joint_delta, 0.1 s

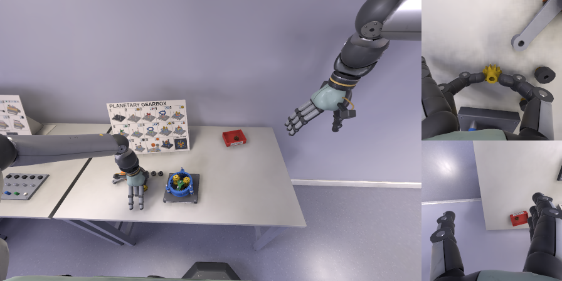R joints 142 41 -138 100 -75 35 47, 528 -325 397, 0 0 -100, 0 100 0, 126, tips 0 -75 145, 23 74 147, 0 74 147, -23 74 147. L joints 85 49 -123 91 -54 -3 -46, 490 344 12, -3 0 -100, 100 3 -3, 20, tips 0 19 128, 23 -102 130, 0 -18 130, -23 -102 129. Torso joints 867. Base. Camera 136 2 744, 68 2 -73, 2 -100 0

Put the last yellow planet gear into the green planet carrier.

R500500500499500500500500i500500500m500500500 L500500500500501499500495t500496500i500500500m500504500r500501501 B500500500
